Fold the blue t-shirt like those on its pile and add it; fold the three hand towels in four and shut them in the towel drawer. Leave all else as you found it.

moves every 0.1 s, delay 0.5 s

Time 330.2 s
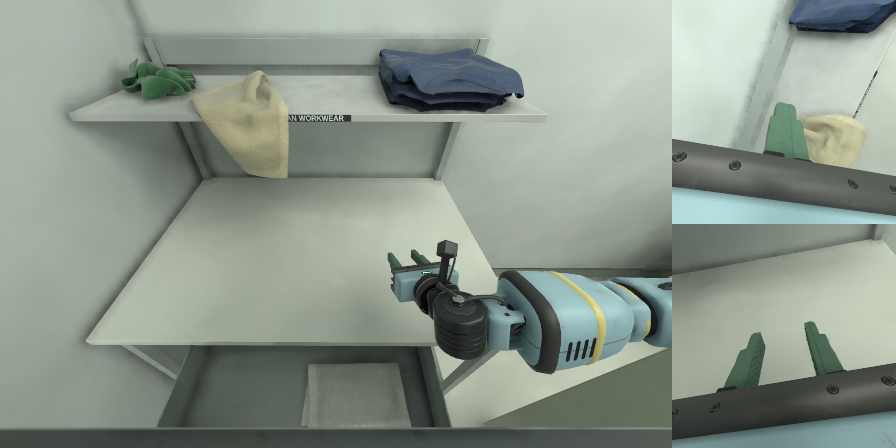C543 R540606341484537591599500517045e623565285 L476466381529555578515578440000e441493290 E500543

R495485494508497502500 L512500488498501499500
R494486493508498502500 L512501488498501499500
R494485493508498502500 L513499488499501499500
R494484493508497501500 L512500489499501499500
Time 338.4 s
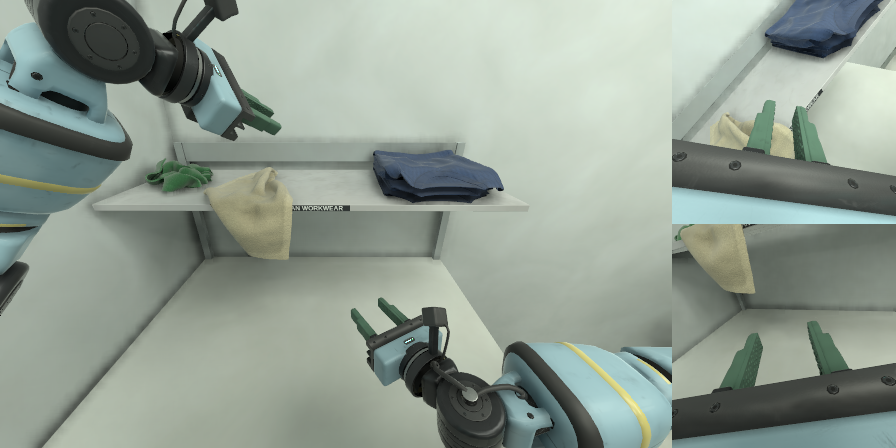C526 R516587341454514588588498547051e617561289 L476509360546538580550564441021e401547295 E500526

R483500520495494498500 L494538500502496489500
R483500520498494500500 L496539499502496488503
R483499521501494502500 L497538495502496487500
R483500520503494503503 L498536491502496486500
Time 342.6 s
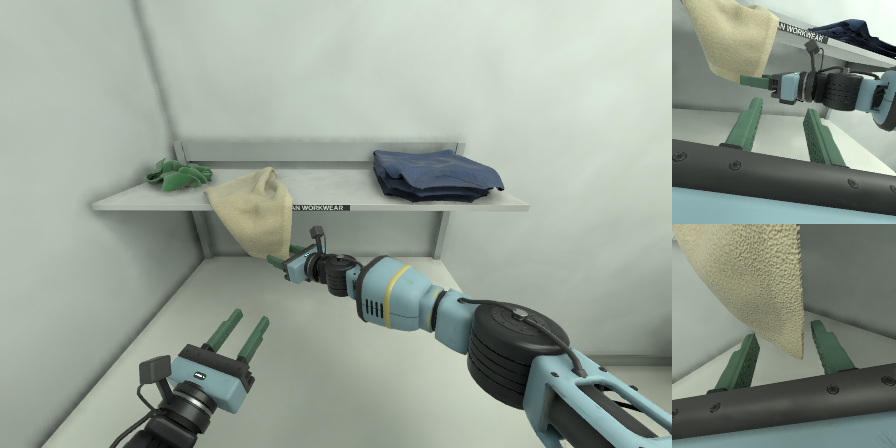C526 R463589390422514561561500579058e561569304 L467585332530488594595501469046e409628226 E500526

R500500500500501500485
hold
hold
hold
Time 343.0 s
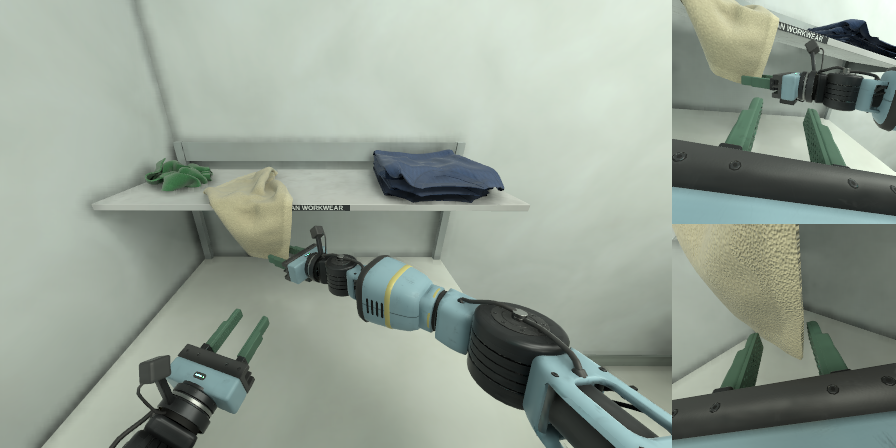C526 R463589390421514560561500580040e561569304 L467585332530488594595501469046e409628226 E500526

R500500500500499500485
hold
hold
hold
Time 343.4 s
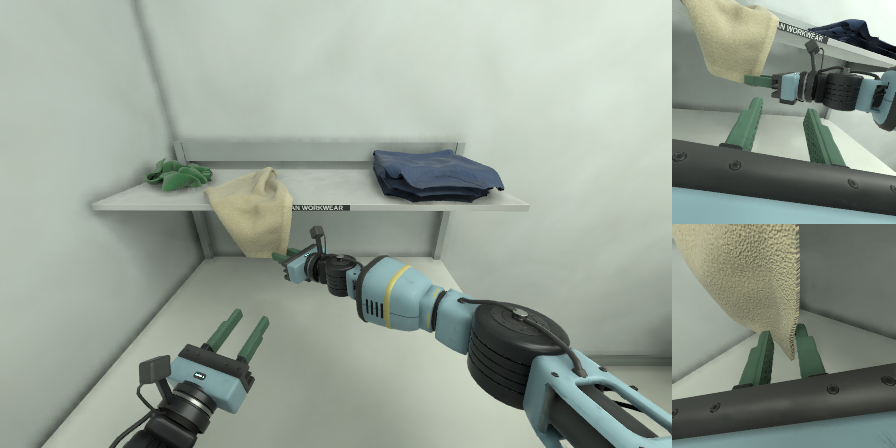C526 R463589390422514561561500579025e561569304 L467585332530488594595501469046e409628226 E500526

R500500500500501500495
R500500500500501500495
hold
hold
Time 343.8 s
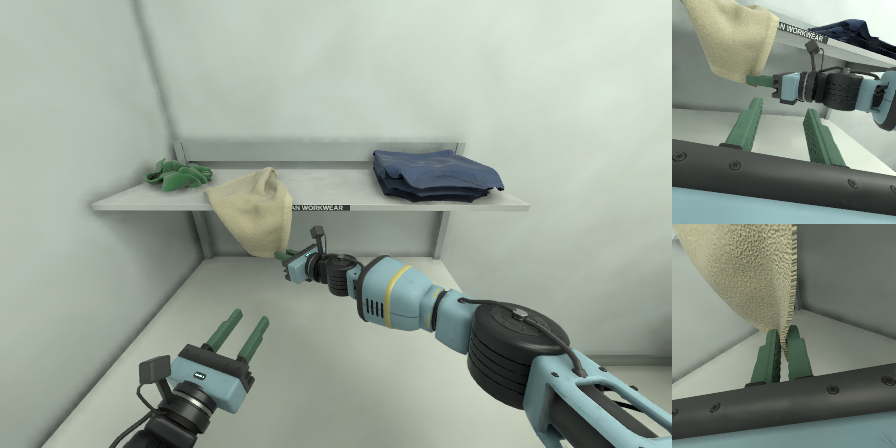C526 R463589390421514560561500580009e561569304 L467585332530488594595501469046e409628226 E500526

hold
R500500500500499500490
hold
hold
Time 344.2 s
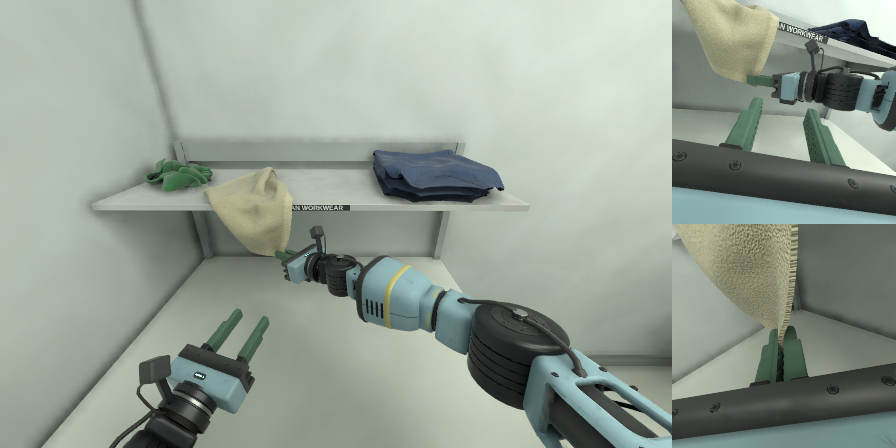C526 R463589390422514561561500579004e561569304 L467585332530488594595501469046e409628226 E500526

hold
hold
hold
hold
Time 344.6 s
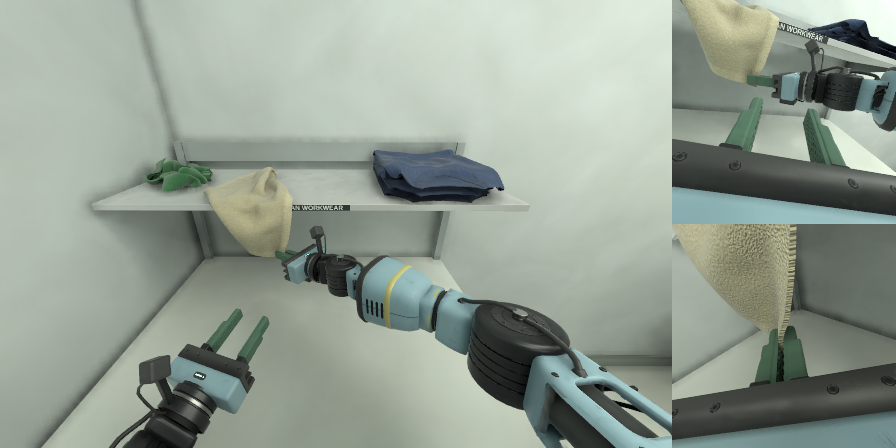C526 R463589390421514560561500580003e561569304 L467585332530488594595501469046e409628226 E500526

hold
hold
hold
hold
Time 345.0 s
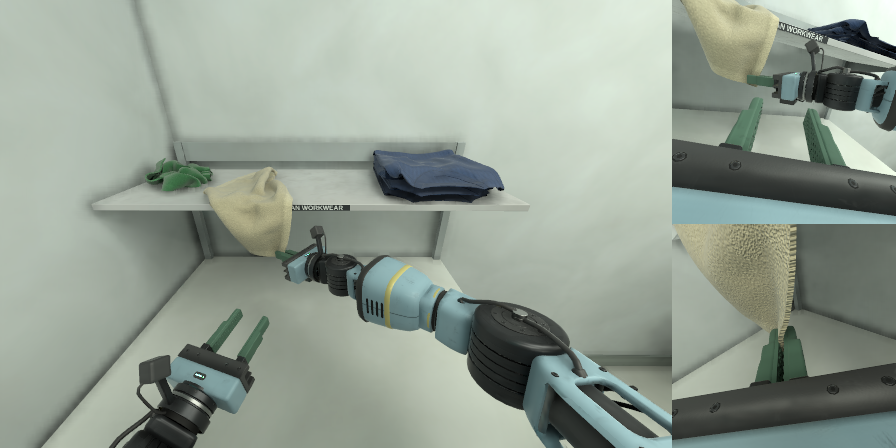C526 R463589390421514560561500580003e561569304 L467585332530488594595501469046e409628226 E500526

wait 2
R502500499500502501510
R503499497501503501503
R505498495501503500500
R505498494502504500500
R506498494502505500500
R507498493502505500500
R509495493502506500500e513500499
R509495491502507501500e512500499
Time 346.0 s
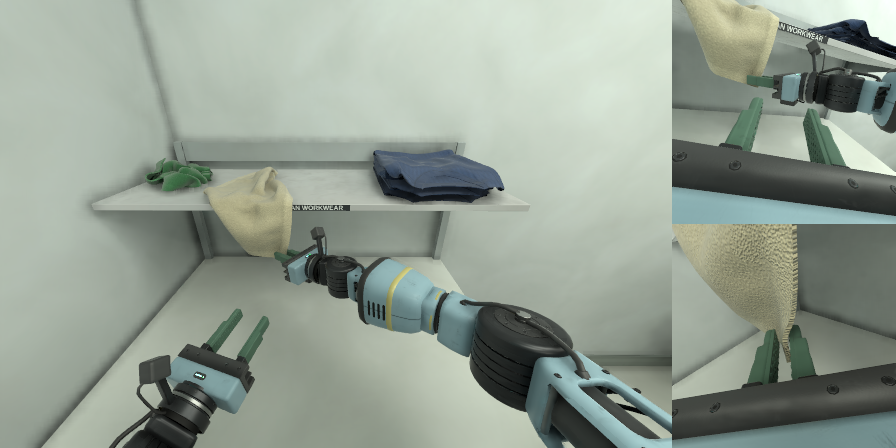C526 R464588390423513562563500578005e564570304 L467585332530488594595501469046e409628226 E500526

R509493491503507501500e512502499
R510495490503508500500
R511492490503509500500
R511490490503509501500
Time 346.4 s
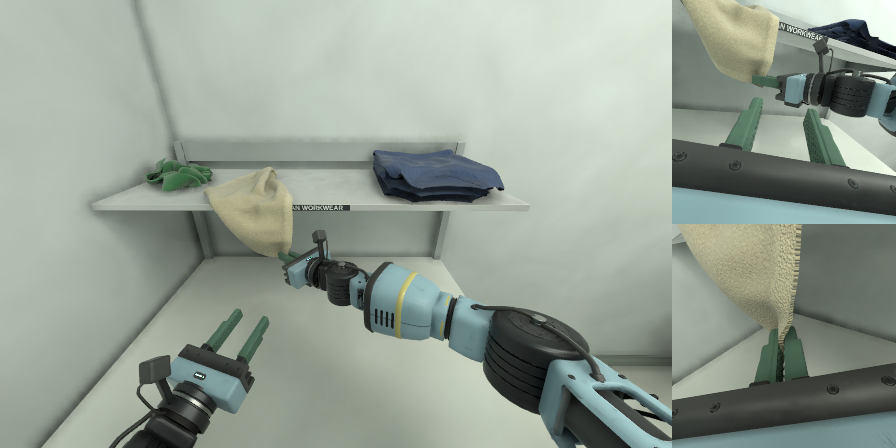C526 R467587387428511568569498573004e570571304 L467585332530488594595501469046e409628226 E500526

R511491491504509501500
R511490491504510500500
R511487492504511500500
R510486492504511500500
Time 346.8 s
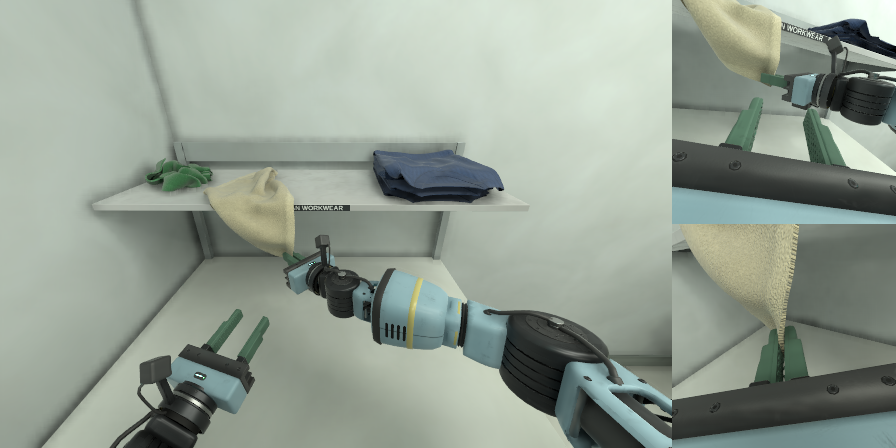C526 R471585383435508576576496565004e574572303 L467585332530488594595501469046e409628226 E500526

R509486493501508497500
R508485494499505494500
R507482495497503491500e505473505
R506480494496503490500e504468505
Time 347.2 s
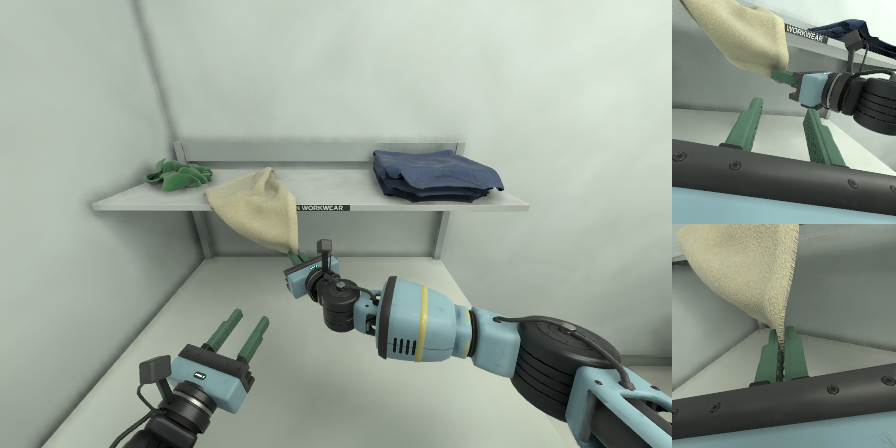C526 R476581379447504585584493553004e577574302 L467585332530488594595501469046e409628226 E500526

R506475493496502490500e504466504
R506475494495502489500
R506472495495502488500
R506470495495502489500
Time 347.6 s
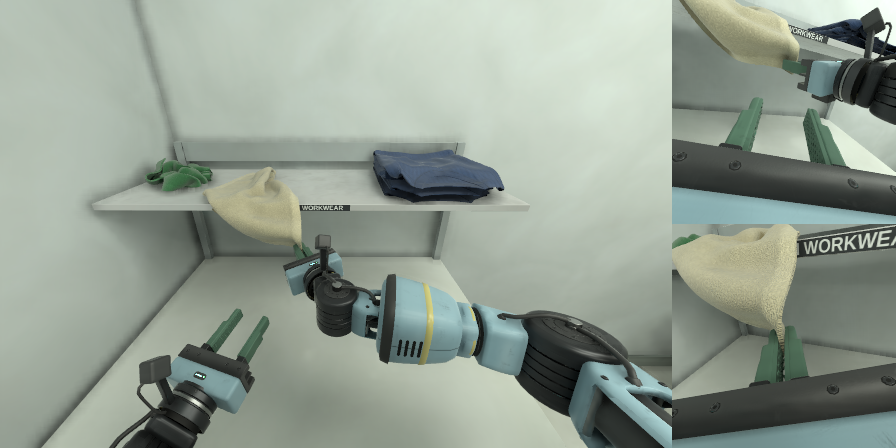C526 R480574376458505591590486542004e579568304 L467585332530488594595501469046e409628226 E500526

R506469495495502489500
R506468496495502488500e496463498
R506468497496502488500e495463496
R506469498496502489500e494467495
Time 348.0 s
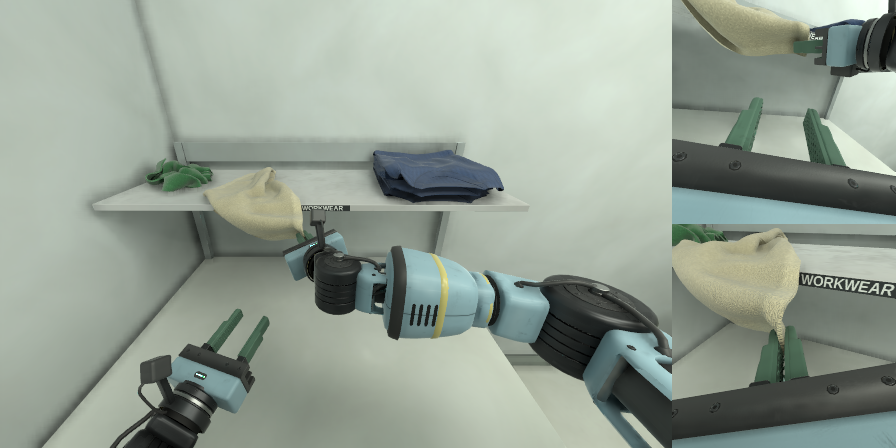C526 R483563373463518591588474540004e580553305 L467585332530488594595501469046e409628227 E500526

R506469499496500489500
R506471500497498489500
R506470502498496490500
R506470503499495491500
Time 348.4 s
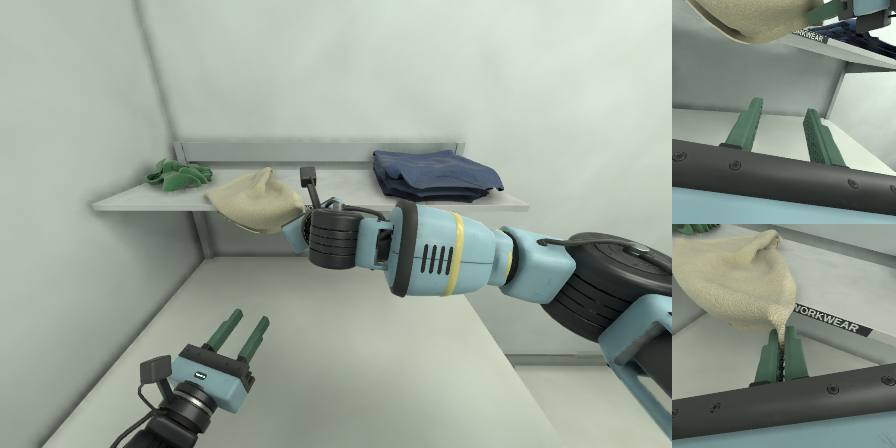C526 R486549371470530591583461540004e578537304 L467585332530488594595501469046e409628226 E500526

R506471503499495491500
R505471504499494490500
R505472504499494490500e496482493
R505472504500495491500e496482492 Le497498501
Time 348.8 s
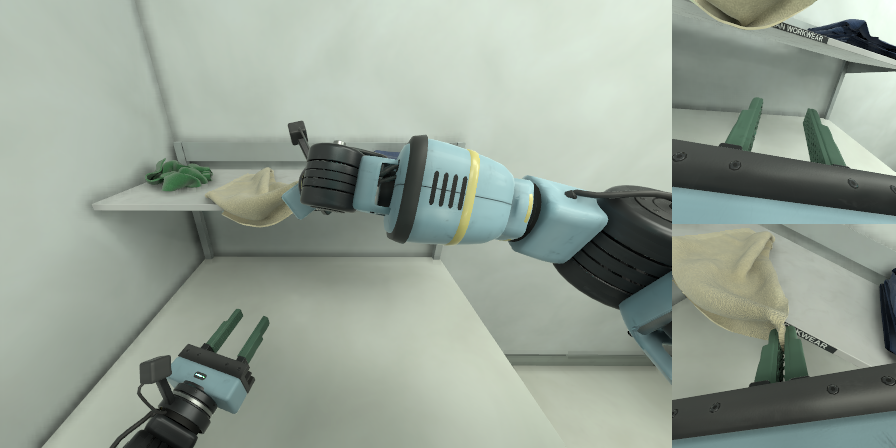C526 R489536371475539589574449544004e577526302 L467585332530488594595501469046e409628226 E500526

R505472504500495492500
R505475504499495491500
R505474503499495491500
R505475502499495492500
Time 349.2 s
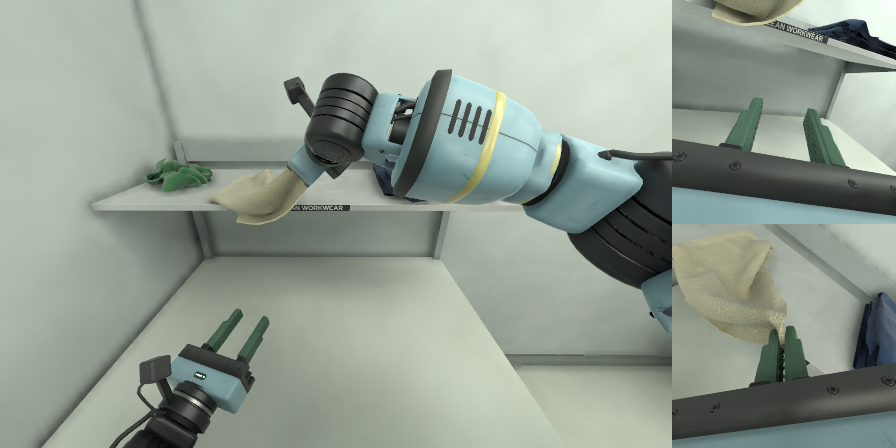C526 R491523373473545585562440551004e576518299 L467585332530488594595501469046e409628226 E500526

R505476501500495493500
R505476501500496494500
R505478500499496496500
R504478499500496498500
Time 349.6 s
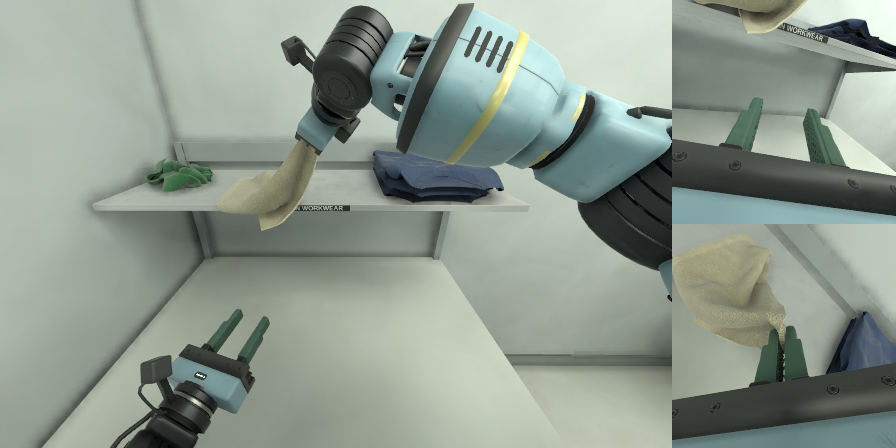C526 R493511374473549583549433556004e573512296 L467585332530488594595501469046e408628227 E500526

R504480500500496499500
R504481499500496499500
R504482499500496499500
R503483498499496500500
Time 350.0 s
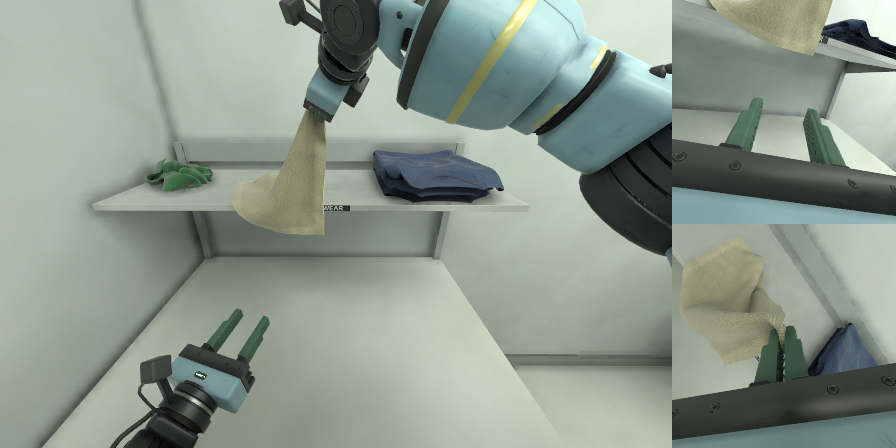C526 R495502375472552581539429559004e570509294 L467585332530488594595501469046e408628227 E500526

R503484498499497500500
R503485498500497499500
R503487499500497499500
R502489499
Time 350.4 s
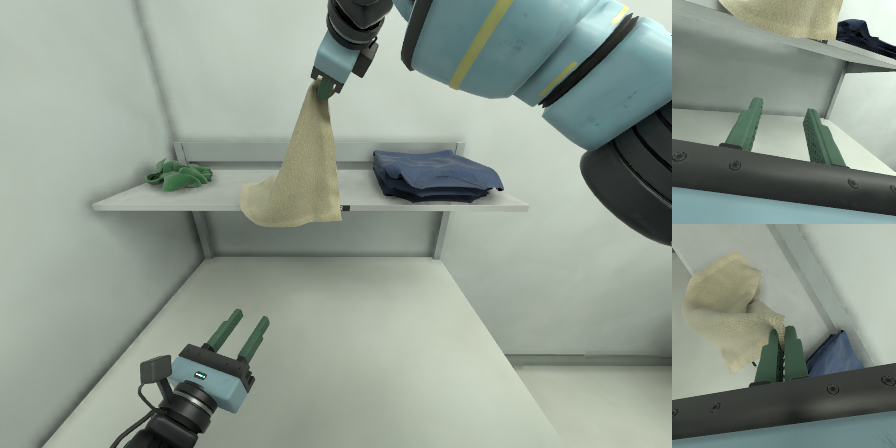C526 R497492375468554578533429562004e566505292 L467585332530488594595501469046e408628227 E500526

R502490499500498500500
R502491499500498500500
R501493499
R500494498500499500500
